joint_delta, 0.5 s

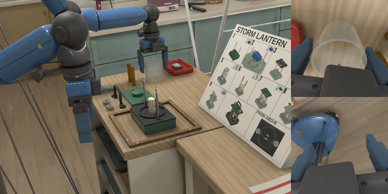R joints 27 -13 128 0 -114 -27, 312 -334 160, 1 0 -100, 0 -100 0, 94. L joints 15 20 69 0 -89 -90, 542 336 52, 0 0 -100, -97 -25 0, 94. Torso joints 841. Base. Camera 404 -1068 539, 6 91 -40, 99 -10 -8

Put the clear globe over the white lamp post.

L500501489500509500475 B500500500
